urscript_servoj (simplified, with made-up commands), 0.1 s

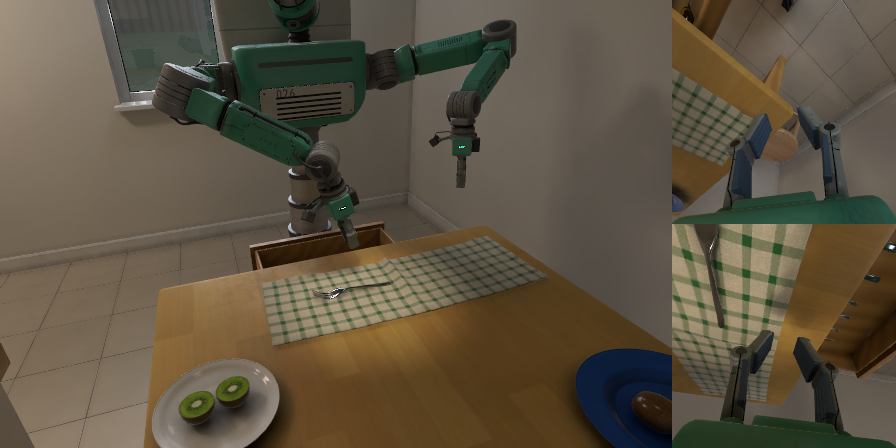R joints 97 15 60 87 -73 -48 -25, 524 -28 189, 0 28 -96, -100 2 0, 26. L joints 122 63 40 127 84 62 -67, 403 363 238, 9 0 -100, -80 60 -7, 33. Torso joints 311. Base. Camera 1382 -344 675, -86 28 -44, 33 94 -4
right: servoj([1.6951, 0.2655, 1.0514, 1.5241, -1.2816, -0.8337, -0.4425])
right: rq_move(197)
left: servoj([2.1318, 1.0916, 0.7009, 2.2099, 1.4728, 1.0884, -1.1660])
left: rq_move(183)
set_torso([0.311])
set_base([0.000, 0.000, 0.0000])

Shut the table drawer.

right: servoj([1.6916, 0.2652, 1.0519, 1.5176, -1.2805, -0.8334, -0.4482])
left: servoj([2.1281, 1.0872, 0.7020, 2.2037, 1.4750, 1.0858, -1.1686])
set_base([-0.050, 0.000, -0.0001])
